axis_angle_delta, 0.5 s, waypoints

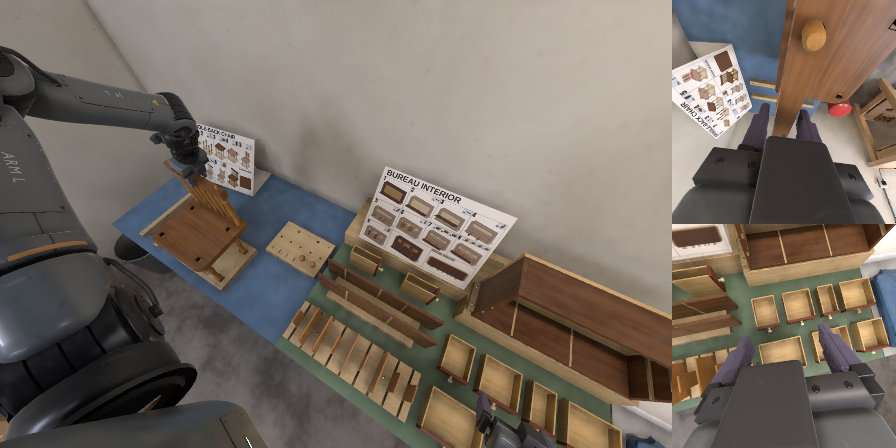R 410 -248 386, 60 -3 -80, 19 -97 18, 94. L 257 779 422, -10 36 -93, -97 -26 0, 41. Base. Head 46 57. Camera 209 50 997, 38 39 -84, 72 -69 0

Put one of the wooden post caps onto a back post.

left position: 0.0 -0.3 2.6; rotation: -0.07 -0.10 0.99 0.5; gripper: 4.4
base: 0.0 0.0 0.0
head: 0.1 0.0
